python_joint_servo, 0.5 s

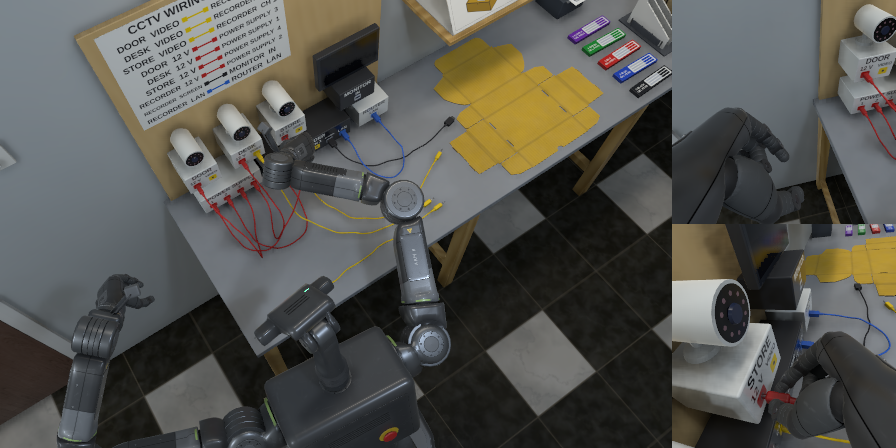R joints 128 21 -96 75 -126 98 -31, 739 -177 969, 70 9 -71, 8 -100 -5, 0, tips 15 37 124, 16 57 126, 7 45 66, -10 42 58, -21 41 53. L joints 153 76 -87 112 -78 86 -115, 464 297 1055, 12 -46 -88, -97 -24 0, 17, tips 15 -25 124, 15 -70 125, 6 -43 74, -10 -40 66, -21 -39 59. Torso joints 101. Base. Camera -137 80 2246, 41 -18 -89, -45 -89 -3
right.servo_j([2.229, 0.368, -1.670, 1.304, -2.200, 1.705, -0.546])
right.gripper.move(0.000)
right.move_thumb(0.015, 0.037, 0.124)
right.move_index(0.016, 0.057, 0.126)
right.move_middle(0.007, 0.045, 0.066)
right.move_ring(-0.010, 0.042, 0.058)
right.move_little(-0.021, 0.041, 0.053)
left.servo_j([2.670, 1.319, -1.523, 1.951, -1.360, 1.503, -2.009])
left.gripper.move(0.017)
left.move_thumb(0.015, -0.025, 0.124)
left.move_index(0.015, -0.070, 0.125)
left.move_middle(0.006, -0.043, 0.074)
left.move_ring(-0.010, -0.040, 0.066)
left.move_little(-0.021, -0.039, 0.059)
torso.move(0.101)
base.move(0.000, 0.000, 0.000)

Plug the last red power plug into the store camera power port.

right.servo_j([2.216, 0.320, -1.657, 1.204, -2.186, 1.707, -0.521])
right.gripper.move(0.001)
right.move_thumb(0.021, 0.065, 0.110)
right.move_index(0.022, 0.027, 0.111)
right.move_middle(0.007, 0.045, 0.063)
right.move_ring(-0.011, 0.043, 0.057)
right.move_little(-0.021, 0.042, 0.051)
left.servo_j([2.668, 1.317, -1.525, 1.947, -1.361, 1.501, -2.010])
left.gripper.move(0.016)
left.move_middle(0.006, -0.043, 0.073)
